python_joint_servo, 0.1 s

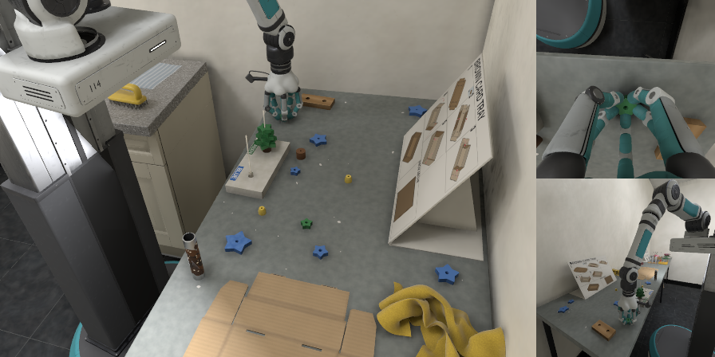R joints -70 71 84 0 26 21, 246 524 814, 0 -1 -100, 65 76 -1, 22, tips 0 -18 146, 17 -6 146, 11 15 146, -11 15 145, -17 -6 146. Torso joints 867. Base. Camera 818 -552 1568, -40 66 -64, 88 46 -7
arm.servo_j([-1.230, 1.231, 1.467, -0.006, 0.449, 0.372])
arm.gripper.move(0.022)
arm.move_thumb(0.000, -0.018, 0.146)
arm.move_index(0.017, -0.006, 0.146)
arm.move_middle(0.011, 0.015, 0.146)
arm.move_ring(-0.011, 0.015, 0.145)
arm.move_little(-0.017, -0.006, 0.146)
torso.move(0.867)
base.move(0.000, 0.000, 0.000)

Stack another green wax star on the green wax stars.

arm.servo_j([-1.229, 1.217, 1.479, -0.005, 0.449, 0.371])
arm.gripper.move(0.006)
arm.move_thumb(0.000, -0.015, 0.144)
arm.move_index(0.013, -0.004, 0.143)
arm.move_middle(0.008, 0.011, 0.143)
arm.move_ring(-0.008, 0.011, 0.143)
arm.move_little(-0.012, -0.004, 0.143)
